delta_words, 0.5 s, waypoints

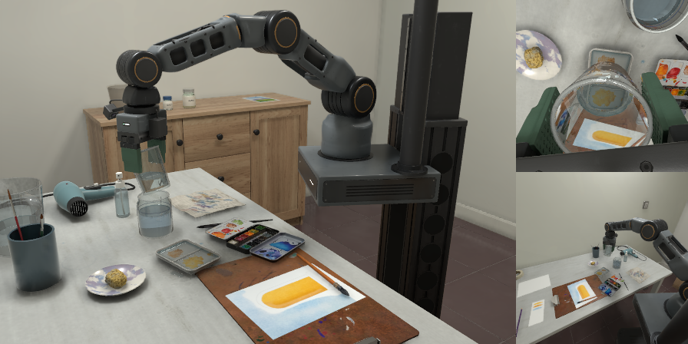R -234 266 903, -1 100 -1, 42 2 91, 66. Camera 469, 0 31 95, 100 0 0

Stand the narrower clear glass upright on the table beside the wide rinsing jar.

R left 88 down 23 away 53 tipaway 6 ccw 3 tipleft 13 close 5
